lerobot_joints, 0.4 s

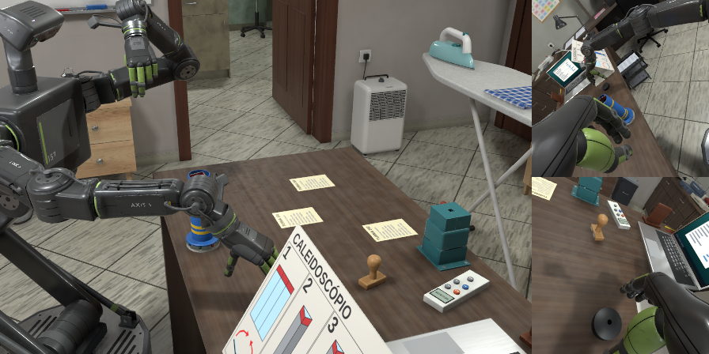R joints 89 29 -81 40 86 -59 6, 713 -277 92, -5 11 -99, 99 10 -4, 96, tips 15 -9 124, 21 102 125, 4 102 125, -13 103 121, -28 101 104. L joints 101 41 -38 124 112 -101 36, 283 108 336, 1 -1 -100, -55 84 -1, 7, tips 15 -36 125, 23 -57 125, 6 -58 126, -10 -40 66, -21 -39 60. Torso joints 285. Base. Camera 991 -1218 796, -23 87 -44, 97 26 0
{"right_j1.pos": 88.8, "right_j2.pos": 29.1, "right_j3.pos": -81.1, "right_j4.pos": 40.0, "right_j5.pos": 85.6, "right_j6.pos": -59.1, "right_j7.pos": 6.2, "right_grip.pos": 100, "right_thumb_x.pos": 15.3, "right_thumb_y.pos": -8.9, "right_thumb_z.pos": 124.0, "right_index_x.pos": 20.6, "right_index_y.pos": 102.3, "right_index_z.pos": 125.3, "right_middle_x.pos": 3.7, "right_middle_y.pos": 101.9, "right_middle_z.pos": 124.9, "right_ring_x.pos": -12.7, "right_ring_y.pos": 102.8, "right_ring_z.pos": 121.3, "right_little_x.pos": -27.7, "right_little_y.pos": 101.4, "right_little_z.pos": 103.9, "left_j1.pos": 101.0, "left_j2.pos": 41.3, "left_j3.pos": -37.9, "left_j4.pos": 123.8, "left_j5.pos": 111.7, "left_j6.pos": -100.6, "left_j7.pos": 35.9, "left_grip.pos": 7, "left_thumb_x.pos": 15.3, "left_thumb_y.pos": -36.1, "left_thumb_z.pos": 124.6, "left_index_x.pos": 23.4, "left_index_y.pos": -57.3, "left_index_z.pos": 125.2, "left_middle_x.pos": 6.1, "left_middle_y.pos": -58.1, "left_middle_z.pos": 125.6, "left_ring_x.pos": -9.6, "left_ring_y.pos": -40.3, "left_ring_z.pos": 66.2, "left_little_x.pos": -21.4, "left_little_y.pos": -39.2, "left_little_z.pos": 59.7, "t1.pos": 284.7, "forward.pos": 0.0, "left.pos": 0.0, "turn_left.pos": 0.0}

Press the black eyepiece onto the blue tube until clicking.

{"right_j1.pos": 89.2, "right_j2.pos": 27.2, "right_j3.pos": -83.6, "right_j4.pos": 37.9, "right_j5.pos": 80.9, "right_j6.pos": -56.5, "right_j7.pos": 7.6, "right_grip.pos": 100, "right_thumb_x.pos": 15.3, "right_thumb_y.pos": -9.3, "right_thumb_z.pos": 124.0, "right_index_x.pos": 20.5, "right_index_y.pos": 102.1, "right_index_z.pos": 124.6, "right_middle_x.pos": 3.7, "right_middle_y.pos": 102.1, "right_middle_z.pos": 124.9, "right_ring_x.pos": -12.9, "right_ring_y.pos": 102.7, "right_ring_z.pos": 121.3, "right_little_x.pos": -27.9, "right_little_y.pos": 102.3, "right_little_z.pos": 103.7, "left_j1.pos": 101.0, "left_j2.pos": 41.3, "left_j3.pos": -37.9, "left_j4.pos": 123.7, "left_j5.pos": 111.8, "left_j6.pos": -100.6, "left_j7.pos": 35.9, "left_grip.pos": 6, "left_thumb_x.pos": 15.3, "left_thumb_y.pos": -36.0, "left_thumb_z.pos": 124.6, "left_index_x.pos": 23.4, "left_index_y.pos": -56.9, "left_index_z.pos": 125.3, "left_middle_x.pos": 6.0, "left_middle_y.pos": -57.3, "left_middle_z.pos": 124.8, "left_ring_x.pos": -9.6, "left_ring_y.pos": -40.3, "left_ring_z.pos": 66.4, "left_little_x.pos": -20.9, "left_little_y.pos": -39.2, "left_little_z.pos": 58.9, "t1.pos": 284.7, "forward.pos": 0.1, "left.pos": -0.2, "turn_left.pos": 0.0}
